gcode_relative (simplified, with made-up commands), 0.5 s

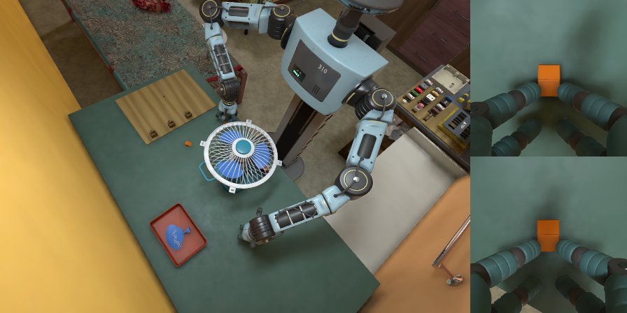R 324 -194 27, 0 0 -100, 63 -78 0, 11, tips 18 -14 131, 19 14 131, -19 14 131, -19 -14 131. L 579 312 27, 1 0 -100, -62 79 -1, 12, tips 18 15 131, 19 -14 131, -19 -14 131, -19 14 131. Base. Camera 776 299 971, -34 -28 -89, -79 60 11

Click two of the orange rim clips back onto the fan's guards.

T1 G91 G1 X0.0 Y0.0 Z0.0 A0.0 B0.0 C0.0 S13.7
T1 M100 (thumb) 0.0 -0.8 0.9
T1 M100 (middle) 0.0 -8.3 0.7
T1 M100 (ring) 0.0 8.0 0.1
T2 G91 G1 X0.0 Y0.0 Z0.0 A0.0 B0.0 C0.0 S0.0
T2 M100 (thumb) 0.0 -6.2 -1.2
T2 M100 (index) 0.0 8.3 -3.1
T2 M100 (middle) 0.0 8.7 -3.7
T2 M100 (ring) 0.0 -9.4 -2.5
